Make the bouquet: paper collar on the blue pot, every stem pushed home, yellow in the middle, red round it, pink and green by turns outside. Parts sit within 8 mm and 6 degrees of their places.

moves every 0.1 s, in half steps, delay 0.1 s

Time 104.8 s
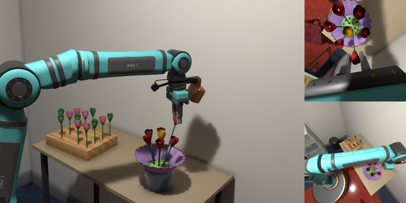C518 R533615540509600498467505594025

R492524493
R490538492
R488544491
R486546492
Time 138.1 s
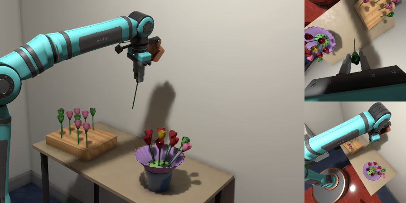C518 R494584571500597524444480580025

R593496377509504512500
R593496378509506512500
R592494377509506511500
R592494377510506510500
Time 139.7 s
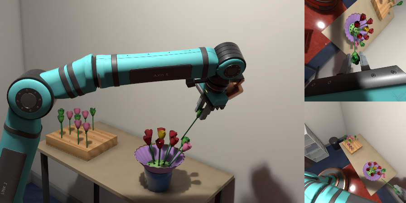C518 R548595502480587544460451578024

R457626536502500501500
R456608538
R468576528
R479546519
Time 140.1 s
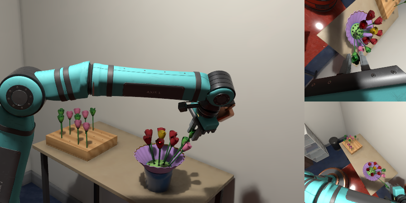C518 R543615506479587546461450577024

hold
hold
hold
R496498498
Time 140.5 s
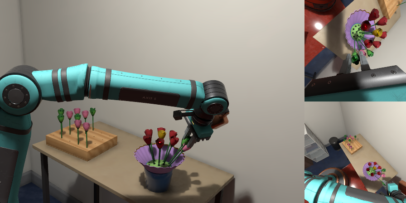C518 R541621509479586546461450577024

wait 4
R496496500
hold
hold
R493510505
R488522510498500499500
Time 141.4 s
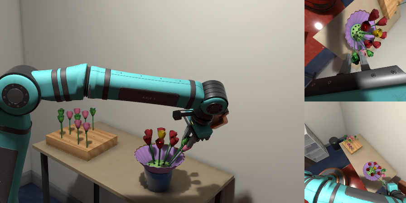C518 R540621509479587546461450577024

R486534515
R482538518
R480540517
R480540517
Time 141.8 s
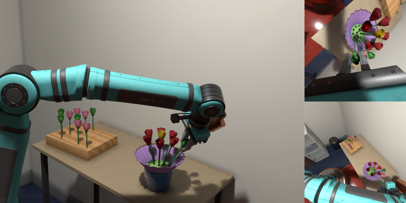C518 R539626511479587545461451578024

R478544518
R478544518
R481536515
R486526511
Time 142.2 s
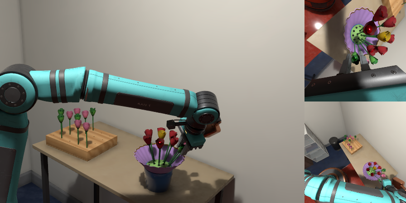C518 R536633514479587545461451578024

hold
hold
hold
R497500501500500500515
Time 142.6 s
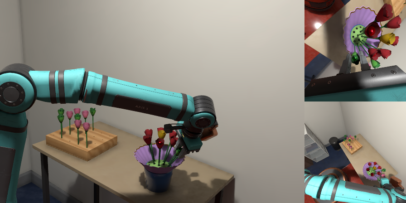C518 R535636515480587545461451578024

hold
hold
hold
R497492496
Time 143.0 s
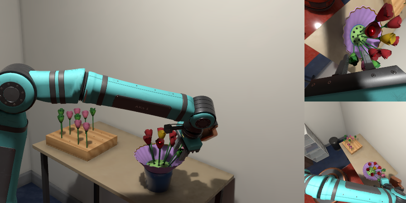C518 R535636515479587545461451578039

R505474489
R511450483
R497428492496502498500
R473414509494504495500
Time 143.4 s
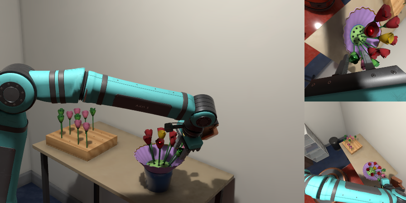C518 R535634514479587545461451578039

R435416535490506493500
R407426556487510491500
R389436570487510491500
R383442577485512490500
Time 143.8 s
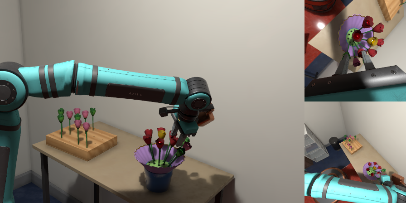C518 R529622518483589542462455581039

R380446579485512489500
R381450580485512489500
R377456582485512489500
R376462583487512490500
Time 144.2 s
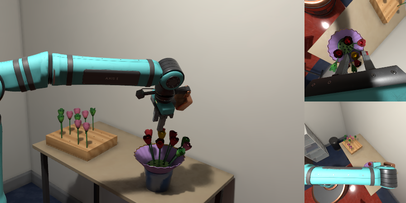C518 R512614530490593535465464587039

R374474582487512490500
R373484583485512488500
R372496584485512488500
R372506583485512488500
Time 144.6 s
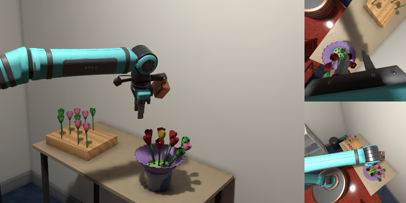C518 R493610542498596528469473591039

R373518583487512489500
R375530582486512491500
R377540580486510491500
R379548580486510491500
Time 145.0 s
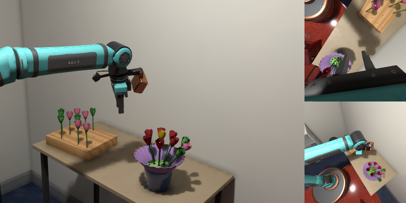C518 R474612555505598520474482595039

R381554577486510490500
R380556578486512490500
R381558577486512490500
R385560575488512491500
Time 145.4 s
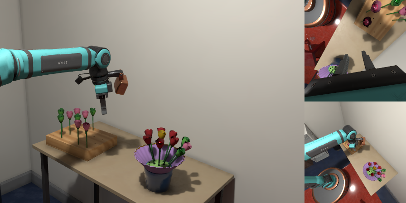C518 R456620568512599511478491597039

R402564564489508493500
R423566550491506494500
R450554530
R474538515
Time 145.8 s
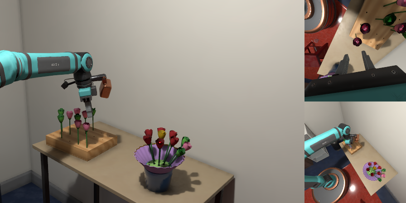C518 R440629578517599504484499599039

hold
hold
hold
hold
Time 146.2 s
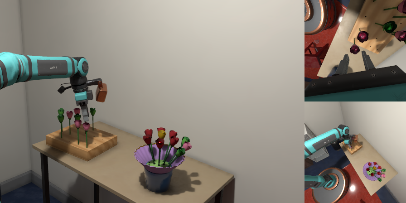C518 R437634580518598503484500599039

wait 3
R500500498
hold
hold
R500516498500502500497
R500534498
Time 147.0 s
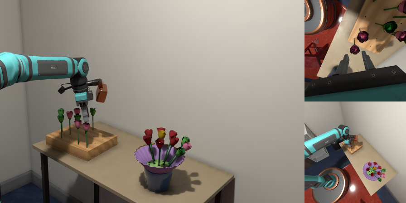C518 R437635580517598503484500599039

R500554498
R500562498
R500554498
R500538498
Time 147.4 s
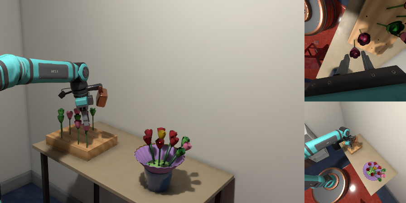C518 R437641580517598502485500599036

hold
R498508498
hold
R498498498500500500497
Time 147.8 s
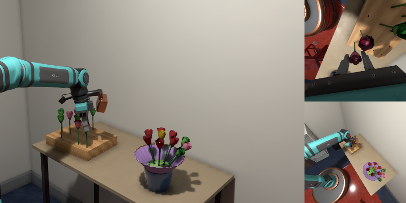C518 R438646580517598502485500599036

hold
R500496498500500500497
R500498498
R500494498
R500472498500500500497
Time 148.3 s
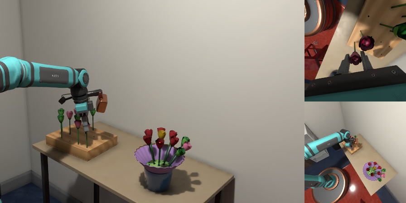C518 R438646580517598502485500599032

R498444498
R498404498
R498374498500500500497
R500354498
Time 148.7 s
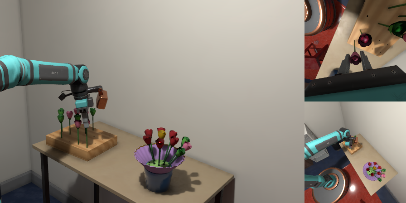C518 R437640580517598502485500599030

R505346495502500500500
R516346483504500501497
R527352467505502503500
R546366446507502504500
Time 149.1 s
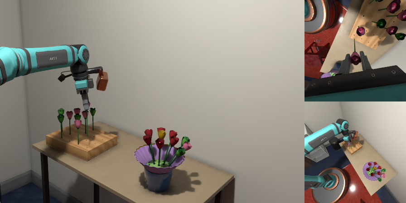C518 R438618580517598503485500599028

R563384429509504504500
R578410411511504504497
R591434399513504505500
R597458392515504505500
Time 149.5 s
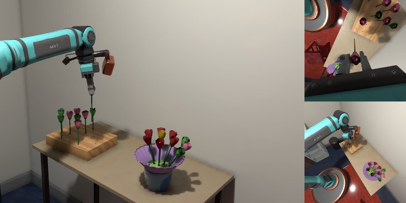C518 R446599571515599507487495599027

R601470388515506505500
R602478388515506505500
R601482387515506505497
R602482386516506502500
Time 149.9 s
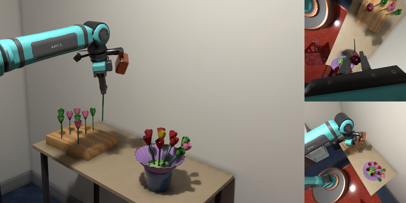C518 R461594555512598515489486598026

R603484385516506504500
R604484385516506504500
R603484386516506504500
R603484385516506504500
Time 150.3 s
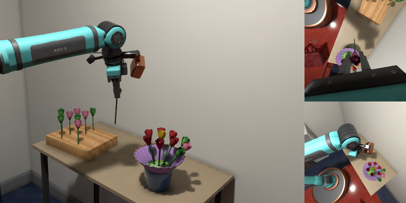C518 R477591538510597523493477597026

R602482386516506504500
R603482385516506503500
R604482386516506505500
R604482385516506505500
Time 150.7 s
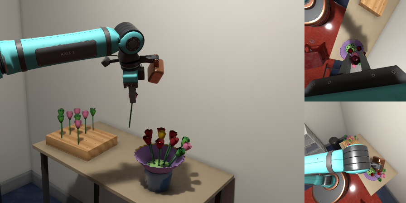C518 R493589521508595531496469595025

R605484386516506505500
R606488385516506505500
R604496389516506505500
R604518398516506504500
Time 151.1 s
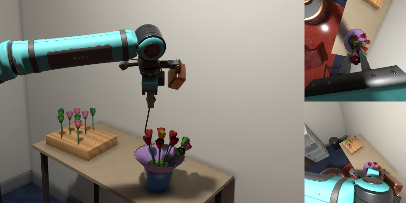C518 R509586504507592539500461592025

R599544415516506506500
R580582450514504506500
R556610487510504504500
R527630525506502502500
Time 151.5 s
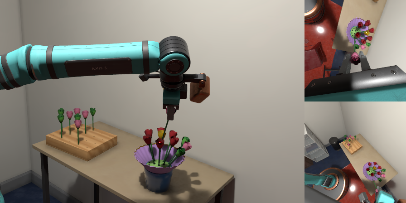C518 R524591490505588547504453588025

R504632548504502500500
R491622557
R485606553
R486574539
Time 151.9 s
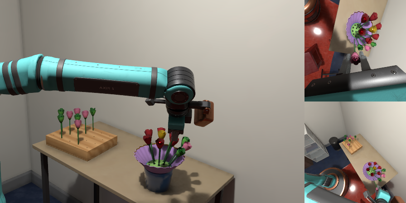C518 R528611495504587550505450587025

R489546525
hold
R496506504
hold
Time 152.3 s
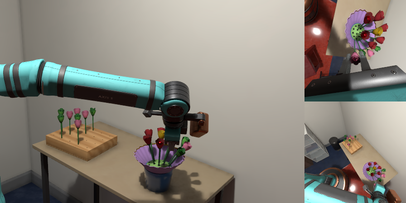C518 R526621500505587550506450587025

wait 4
R496496498
hold
hold
R494510506
R493522514498500500500
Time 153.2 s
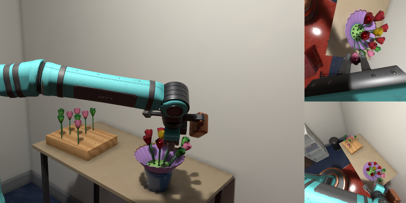C518 R526621501505587550506450587025

R493534520
R491538523498498502500
R491540523
R491542523
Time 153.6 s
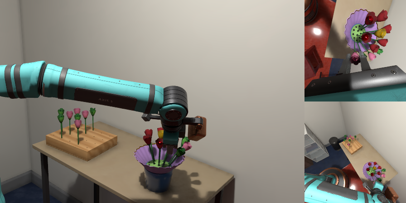C518 R525626504504587549505451587025

R491544525
R492544527
R491538523
R493526514
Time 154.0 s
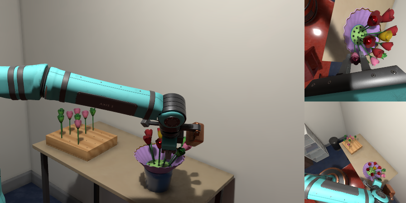C518 R524634508503587549505451587025

hold
R496504502
hold
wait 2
R498500500500500500514
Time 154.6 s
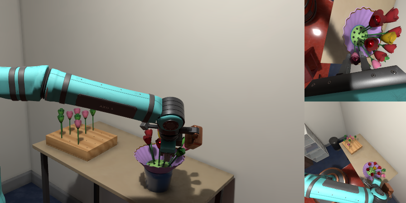C518 R524636509504587549505451587025

hold
hold
hold
R498492496
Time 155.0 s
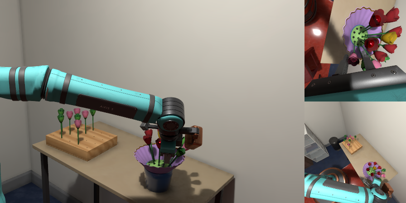C518 R524636509503587549505451587039

R499476488
R501452478
R492424474498500498500
R477406483496498498500
